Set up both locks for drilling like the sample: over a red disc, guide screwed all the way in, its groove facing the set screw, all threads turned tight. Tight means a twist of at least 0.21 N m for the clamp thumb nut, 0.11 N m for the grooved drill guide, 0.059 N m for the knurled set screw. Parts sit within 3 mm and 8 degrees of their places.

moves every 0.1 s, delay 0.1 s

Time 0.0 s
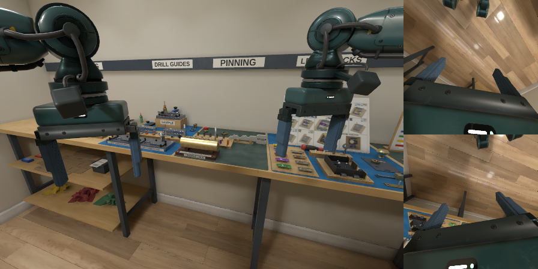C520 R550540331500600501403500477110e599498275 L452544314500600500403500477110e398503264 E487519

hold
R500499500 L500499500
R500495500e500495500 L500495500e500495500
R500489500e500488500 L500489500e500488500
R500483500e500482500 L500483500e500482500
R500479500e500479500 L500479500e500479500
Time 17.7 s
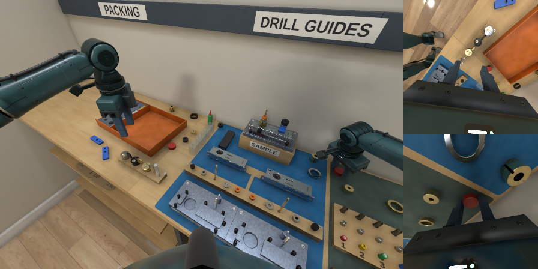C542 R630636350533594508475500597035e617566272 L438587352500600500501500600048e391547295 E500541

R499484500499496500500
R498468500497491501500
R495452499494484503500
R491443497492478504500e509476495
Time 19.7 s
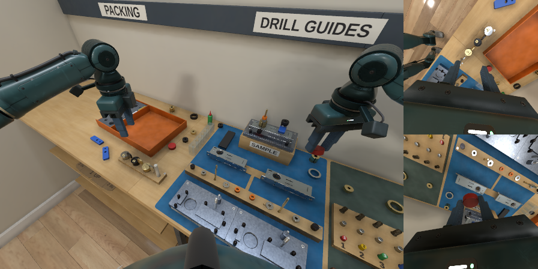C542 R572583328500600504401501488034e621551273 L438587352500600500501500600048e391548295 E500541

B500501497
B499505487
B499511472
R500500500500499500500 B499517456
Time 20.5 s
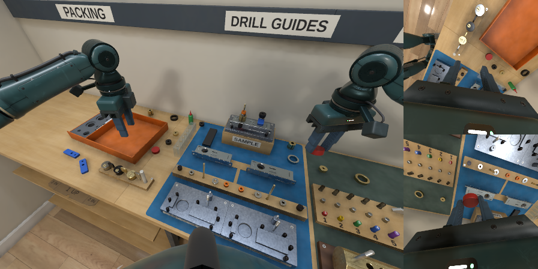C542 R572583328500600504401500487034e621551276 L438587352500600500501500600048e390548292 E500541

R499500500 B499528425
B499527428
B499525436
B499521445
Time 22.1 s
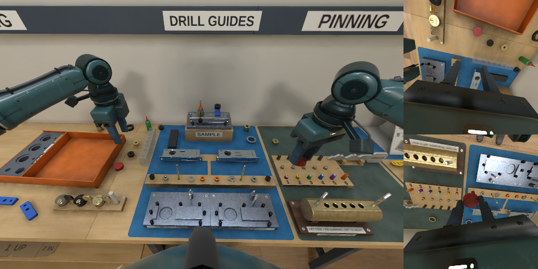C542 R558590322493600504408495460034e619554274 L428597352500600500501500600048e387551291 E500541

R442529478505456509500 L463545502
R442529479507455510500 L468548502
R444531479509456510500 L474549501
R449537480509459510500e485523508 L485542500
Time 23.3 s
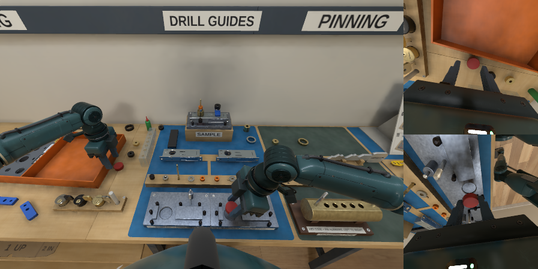C542 R518623307466594502499502400034e607575281 L410628353500600500501500600048e383562284 E500541

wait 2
R501508501 L502510504e504501504
R501515501499500500500 L504520507e509505508
R500516500 L504524506
R500512500 L503520503
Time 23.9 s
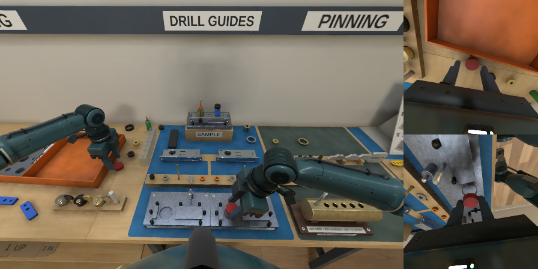C542 R518626307466594502499501400034e607576280 L411631354500600500501500600048e384563286 E500541

R500510500 L501512500
R500509500
R500508500 L499500500
R500507500 L499500500
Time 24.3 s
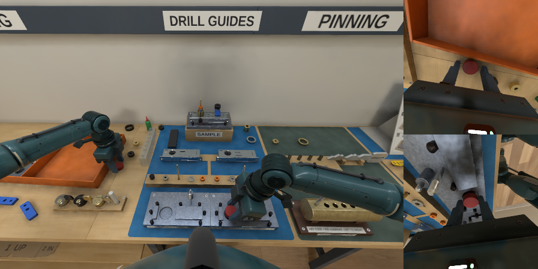C542 R518630307466594501498501400034e607578279 L412637355500600500501500600048e386566286 E500541

R500505500
R500502500
hold
hold
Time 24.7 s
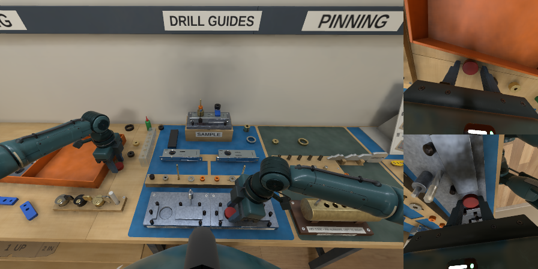C542 R518632307466594501498501400034e607578279 L412637355500600500501500600048e386565286 E500541

R500500500500500500514 L500500500500500500477
hold
hold
hold
hold
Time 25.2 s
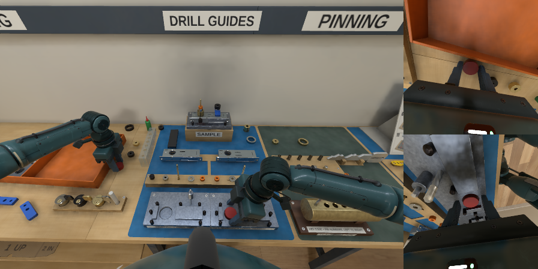C542 R518632307466594501499501400048e607578279 L412637355500600500501500600035e386565286 E500541

hold
R500492500500500500508 L500492500
R500479500 L500477500
R501464505500500498500 L502460499
R503454513500500496500 L504448497
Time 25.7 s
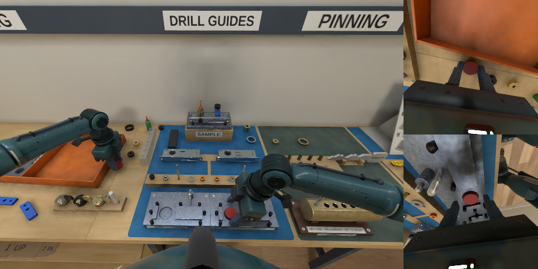C542 R518628307466594501498501400056e607577279 L412633355500600500501500600034e385564286 E500541

R506455526500500494500 L508442493
R510465540500500493500 L513441488e492477498
R512479551499500492500 L518446482e492479496
R513491556499500491500 L525452476e495483498
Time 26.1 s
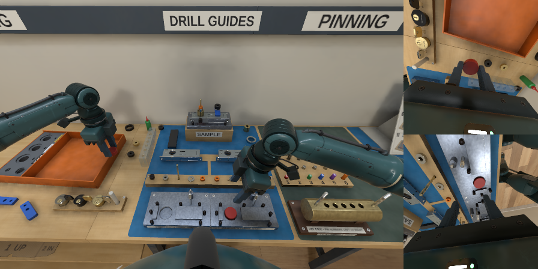C542 R521611317473596502498501400056e604569288 L415610352500600501501499600034e382556285 E500541

R513499557500500491500 L532461471
R514501558500500491500 L538469466
R514503558500500491500 L542480461
R514505558500500491500 L544490459
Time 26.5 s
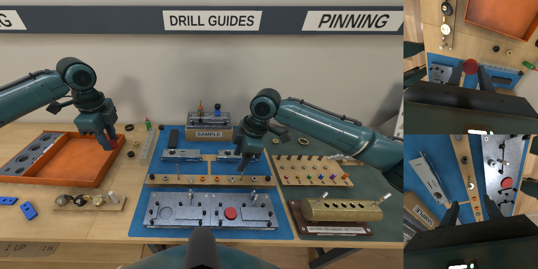C542 R526608341485599500499500400056e594565297 L428592341500600501501499600034e380550284 E500541

R512514553501500492500 L545496459
R511527544501500493500 L546500458
R508536531501499494500e473503509 L546504458e515502516
R505534516501499496500 L545510459
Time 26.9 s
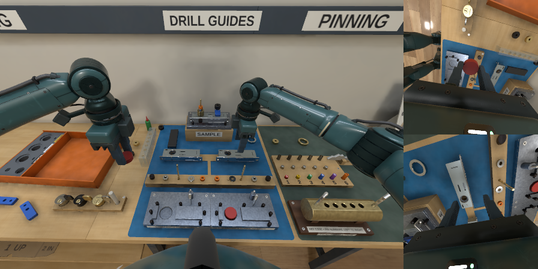C542 R531614363496600499499499400056e581562305 L446589324499600501501499600034e383550287 E500541

R502524505501500498500 L540522464
R501513501 L533538470
L522550480
L511556490
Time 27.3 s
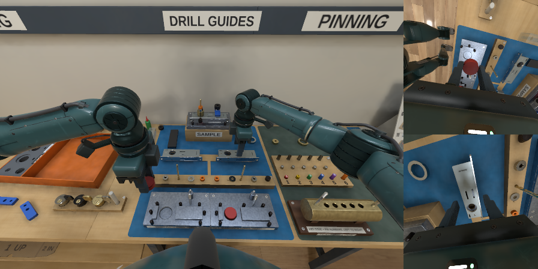C542 R532624367499600500499499400056e575565306 L463598309499600500501500600034e390555293 E500541

L504551496
L500540499
L500526500
L500513501
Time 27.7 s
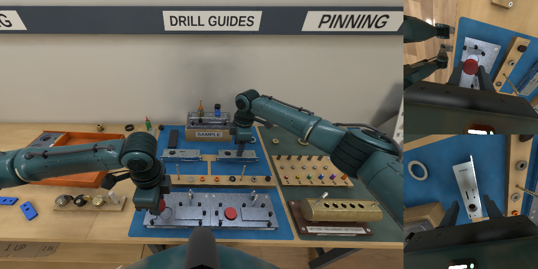C542 R532624367500600500499500400056e576565306 L466619306500600500501500600034e392566292 E500541

L500505500
hold
hold
hold
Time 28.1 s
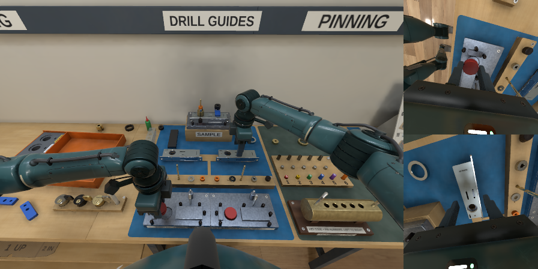C542 R532624367500600500499500400056e576565306 L466623306500600500501500600034e392568291 E500541

R500509500 L504499504501500500500
R501519500 L508499507
R500523500 L507501506
R500519500 L503503502
R499511499
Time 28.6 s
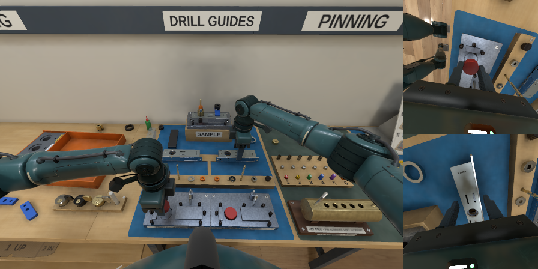C542 R532630367500600500499500400056e574567305 L468623308500600501501499600034e394568292 E500541

R500504500
hold
hold
R500500500500501500476
hold
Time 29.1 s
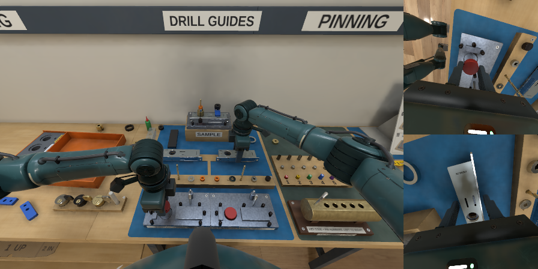C542 R532633367500600500499500400056e574569305 L468623308500600501501499600034e394568292 E500541

hold
hold
hold
hold
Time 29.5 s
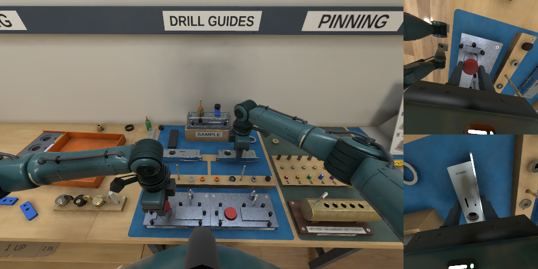C542 R532633367500600500498500400044e574569305 L468623308500600501501499600034e394568292 E500541

R500497500 L500501500
R500485500 L500508500
R500470499 L500515499
R499455494 L500516499
R498447485 L500513499
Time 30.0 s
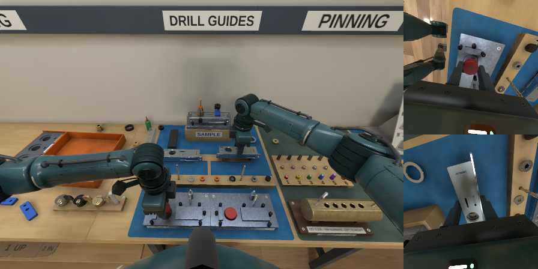C542 R532625366500600500498500400044e575567305 L468627308500600500501500600034e395569292 E500541

R497448473e525481496 L500510500
R497458461500499500500e528486492 L500508500e500500500
R496473451e529493488 L500508500
R495483445 L500508500
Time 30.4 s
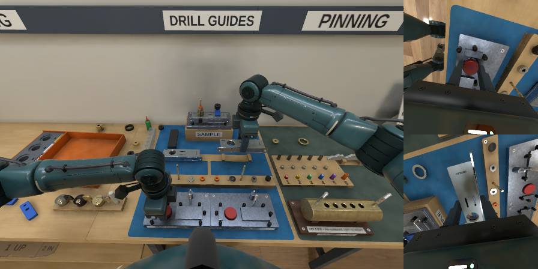C542 R531607354500600501499501400044e585560304 L468632308500600501501499600034e395571291 E500541

R495492441
R495496441
R495499441
R494500442500500501500
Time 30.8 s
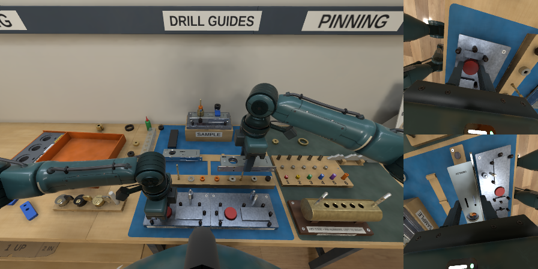C542 R529604330500600501499501400044e595561298 L468633308500600501501499600034e395572291 E500541

R495505443
R496511449
R497518465
R498521483
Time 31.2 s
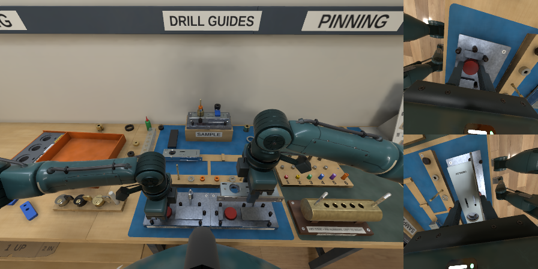C542 R528607308499600501499501400044e600565293 L468633308500600501501499600034e395572291 E500541

R499515495
R499507499
hold
hold
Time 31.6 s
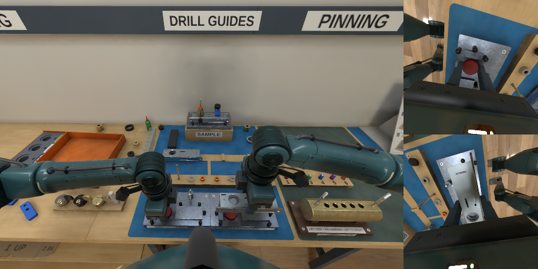C542 R527613306499600501499501400044e601568291 L468633308500600501501499600034e395572291 E500541

hold
L500501500501500499514
hold
L500501500500500500500
hold
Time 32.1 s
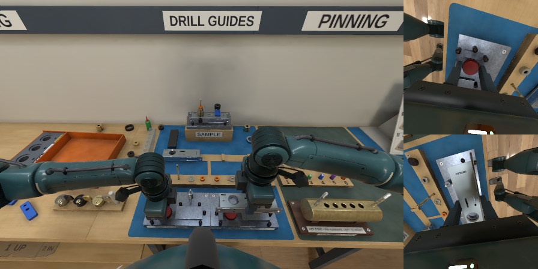C542 R527613306499600501499501400044e601568291 L468633308501600501501499600044e395572291 E500541

R501504500 L500492500500500500508
R501514499 L500478500
R501521499e502506496 L501464505
R501522499e501506496 L501454513
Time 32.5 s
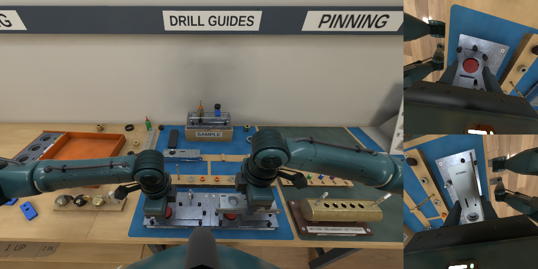C542 R527616306499600501499501400044e601569290 L468630308500600501501499600056e394570291 E500541

R501518500e501506496 L503455525
R500514500e501505497 L504464540
R500510500 L506478551
R500508500 L507491556
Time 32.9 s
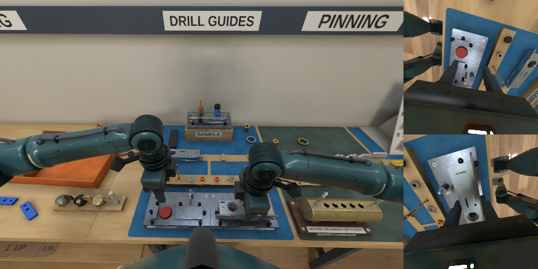C542 R528624306499600501499501400044e601572289 L469612318500600501501499600056e397562297 E500541

R500507500 L507498558
R500507500 L507500559500500500500
R500505499 L507501559
L507504558
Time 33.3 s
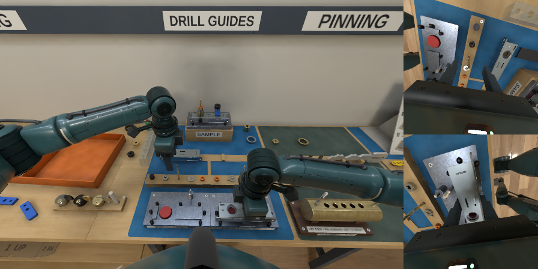C542 R528628306499600501499501400044e601573288 L472609342501600500501500600056e407559303 E500541

R500502499501501500500 L506514554
L505528546
L503536531
L501534516e520509503
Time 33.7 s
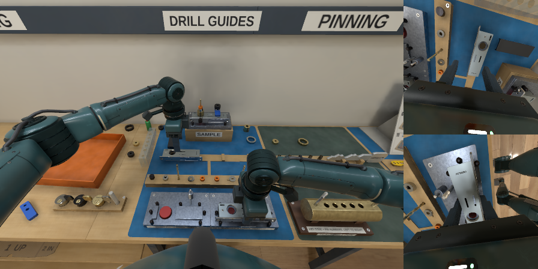C542 R528628306499600501499501400044e601573288 L474615364501600500501500600056e423559308 E500541

L500524506
hold
L500503500500500500500
hold
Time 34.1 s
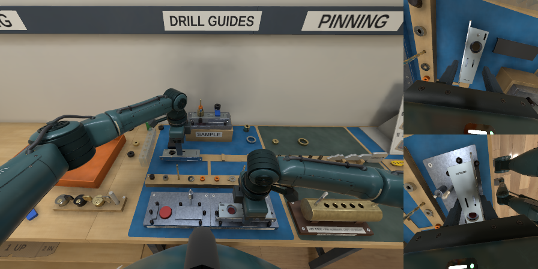C542 R528628306499600501499501400044e601573288 L474624368500600500501500600056e428562309 E500541

hold
L499510500
L499520500
L500524500
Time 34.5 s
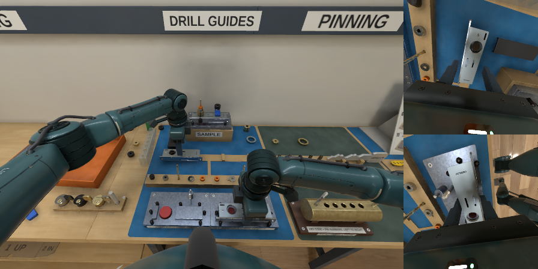C542 R528628306499600501499501400044e601573288 L474626368501600500501500600056e429563309 E500541

L500520500
L500512500
hold
hold
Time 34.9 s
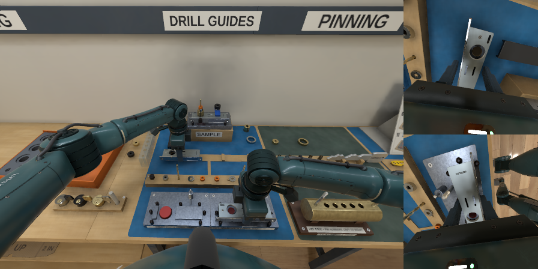C542 R528628306499600501499501400044e601573288 L474634368500600500501500600056e431566308 E500541

hold
L499500500500500500476
hold
hold
hold
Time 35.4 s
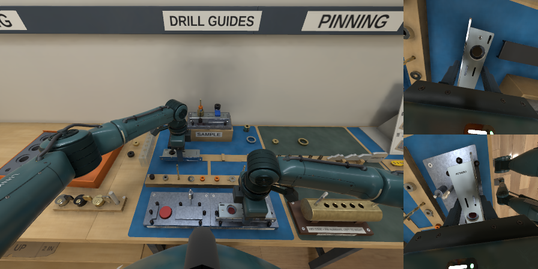C542 R528628306499600501499501400044e601573288 L474634368500600500501500600046e430566308 E500541

hold
hold
L500493500
L500479500
L501461497
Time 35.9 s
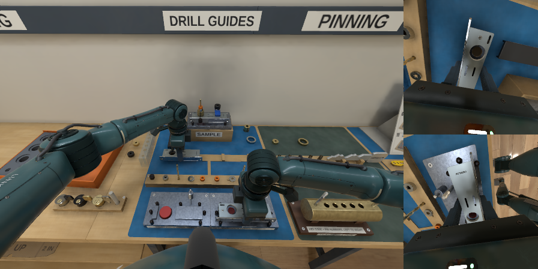C542 R528628306499600501499501400044e601573288 L474634367500600500501500600044e430566308 E500541

L501448491
L501447480e476478501
L501453467e470482497
L502466455500500500500e469489494
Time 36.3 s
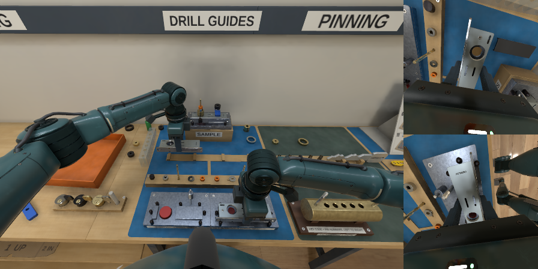C542 R528628306499600501499501400044e601573288 L474615364500600500501500600044e423559308 E500541

L503478448e472497492
L503488443e473501490
L503495441e477504490
L503499440e480506490
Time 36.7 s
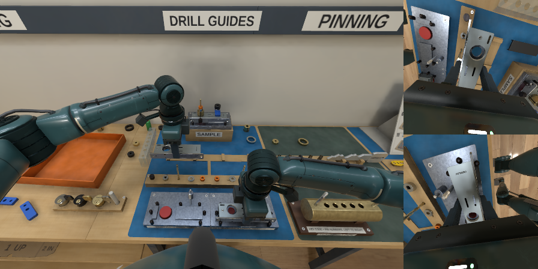C542 R528628306499600501499501400044e601573288 L476605343500600501501499600044e411557305 E500541

L503500440e484508491
L503502442500500500500e488507493
L503508445e492509494
L503515457e495511495
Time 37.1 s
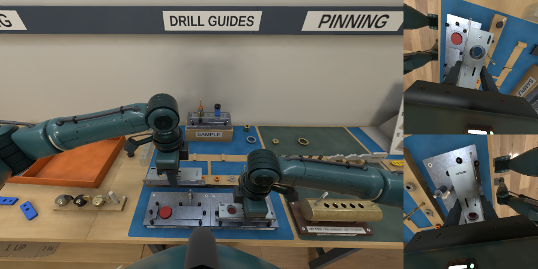C542 R528628306499600501499501400044e601573288 L477605319500600502501498600044e404559301 E500541

L502520475
L501519490
L500511498
R500502500500500500500 L500504500500500499500
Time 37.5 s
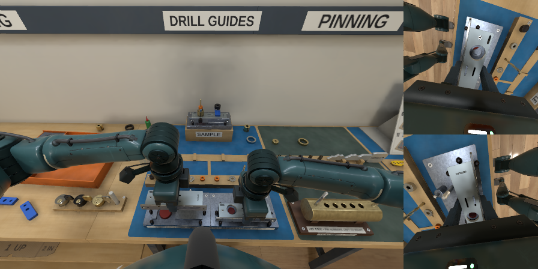C542 R528628306499600501498501400044e601573288 L478613307500600501501499600044e403564300 E500541

hold
hold
hold
L500508500
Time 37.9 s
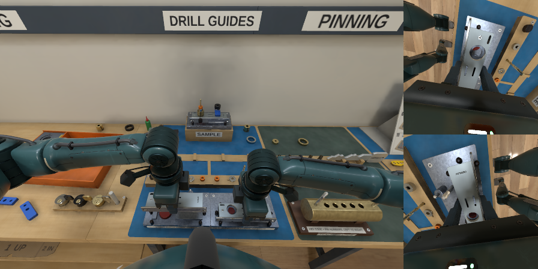C542 R528628306499600501498501400044e601573288 L477614307501600501501499600044e402565299 E500541

L500518500500500501500
L500523500
L501520500501500501500
L501515499
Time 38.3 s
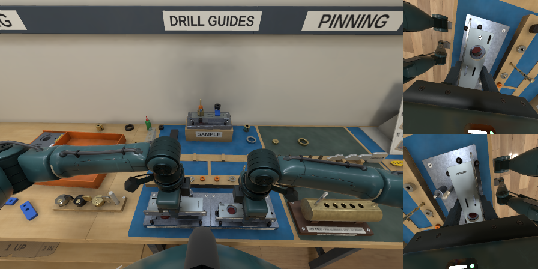C542 R528628306499600501498501400044e601573288 L477622307500600501501499600044e403568298 E500541

L500511500
L500508500
L500508500
L500507500
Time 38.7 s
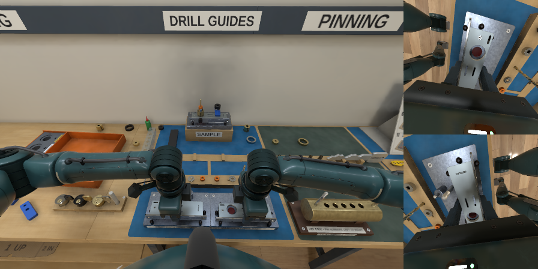C542 R528628306499600501498501400044e601573288 L478627307499600502500498600044e403570297 E500541

L500506500
L501505500
hold
hold
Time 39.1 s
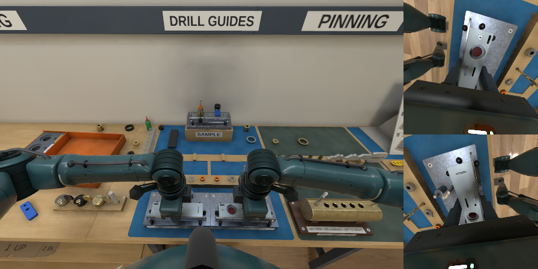C542 R528628306499600501498501400044e601573288 L477629307499600502501498600044e404571297 E500541

R500499500 L500499500500500500500
hold
hold
hold
R500500500500500500512 L500500500500500500512
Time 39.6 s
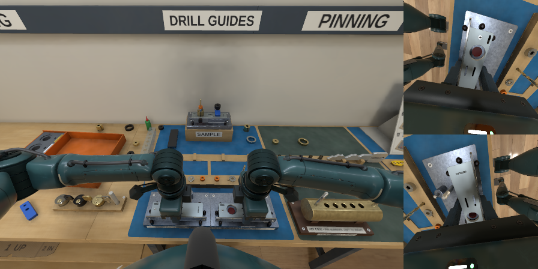C542 R528628306499600501498501400044e601573288 L477629307499600502501498600044e404571297 E500541

hold
hold
hold
R500500500 L500499500
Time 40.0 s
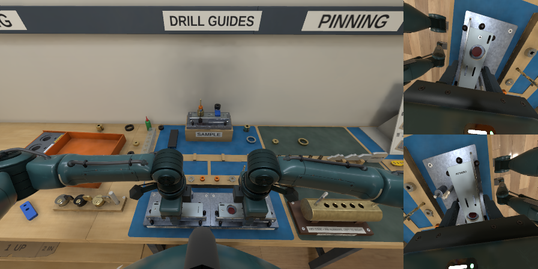C542 R528628306499600501498501400056e601573288 L477629307499600502501498600056e404571297 E500541

R500490500500501500500 L500487500500500499500
R501477500500502500482 L500471501500501499482
R503461502500505500500 L497454504500503500500
R505450504500509500500 L495444508500504500500
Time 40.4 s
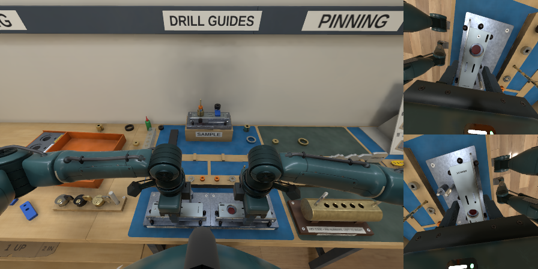C542 R528624306499600501497501400054e602572288 L478623307500600502501498600052e403569298 E500541

R510445507499512500500 L489441517500505500500
R515445511499514500500 L483444526499506500500
R524452517499515499500e515465498 L477457537499506501500
R531458522499515499500e519464492 L473470545499506501500
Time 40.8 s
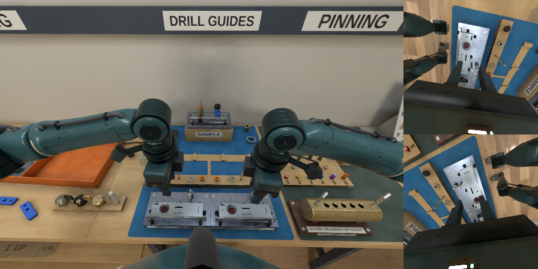C542 R532602309499600501481501402038e604563291 L473599313500600502508498600038e400557300 E500541

R538469526500514500500e520474485 L474483542500504500500
R541480529500512500500 L479492534500502500500
R537490525500509500500 L488499520
R528496519500505500500
